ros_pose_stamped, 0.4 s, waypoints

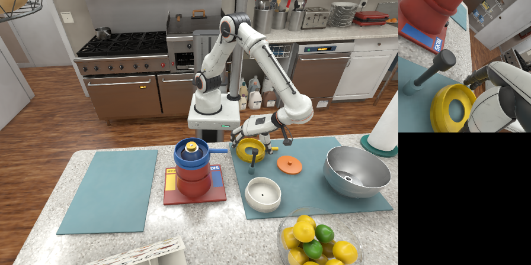R 424 220 967, -21 4 -98, -26 -97 1, 136, tips 21 -15 175, 34 148 177, 9 148 178, -14 57 94, -31 56 85. Base. Camera 1152 64 1653, -76 -9 -64, -9 100 -3
pose: {position: {x: 0.4236, y: 0.2198, z: 0.9669}, orientation: {x: -0.986, y: 0.129, z: 0.107, w: 0.007}}
gripper: {position: 0.1363}
thumb: {thumb_x: 0.0214, thumb_y: -0.0148, thumb_z: 0.1755}
index: {index_x: 0.0339, index_y: 0.1478, index_z: 0.1771}
middle: {middle_x: 0.0093, middle_y: 0.1480, middle_z: 0.1780}
ring: {ring_x: -0.0139, ring_y: 0.0573, ring_z: 0.0938}
little: {little_x: -0.0306, little_y: 0.0556, little_z: 0.0849}
base: {forward: 0.0000, left: 0.0000, turn_left: 0.000}

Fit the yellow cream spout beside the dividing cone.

pose: {position: {x: 0.4234, y: 0.2199, z: 0.9650}, orientation: {x: -0.986, y: 0.129, z: 0.106, w: 0.009}}
thumb: {thumb_x: 0.0214, thumb_y: -0.0108, thumb_z: 0.1761}
index: {index_x: 0.0339, index_y: 0.1435, index_z: 0.1780}
middle: {middle_x: 0.0093, middle_y: 0.1456, middle_z: 0.1780}
ring: {ring_x: -0.0139, ring_y: 0.0574, ring_z: 0.0940}
little: {little_x: -0.0303, little_y: 0.0556, little_z: 0.0849}
